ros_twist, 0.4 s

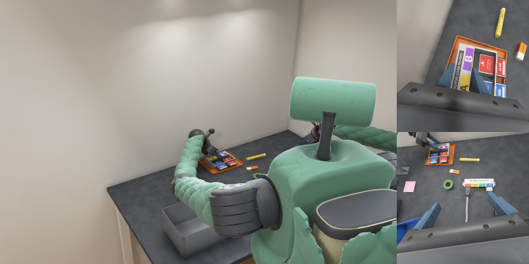R 707 -376 227, 58 28 -77, 44 -90 0, 110. L 1055 -80 39, 17 -63 -76, -97 -25 -1, 39. Base. Camera -660 577 1150, 84 -27 -46, -31 -95 -2

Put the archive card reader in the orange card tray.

right_twist: {linear: {x: 0.000, y: 0.000, z: 0.000}, angular: {x: 0.00, y: 0.00, z: 0.00}}
right_gripper: {position: 0.110}
left_twist: {linear: {x: 0.000, y: -0.001, z: -0.002}, angular: {x: 0.01, y: 0.01, z: 0.00}}
left_gripper: {position: 0.058}
cmd_vel: {linear: {x: 0.000, y: 0.000}, angular: {z: 0.000}}
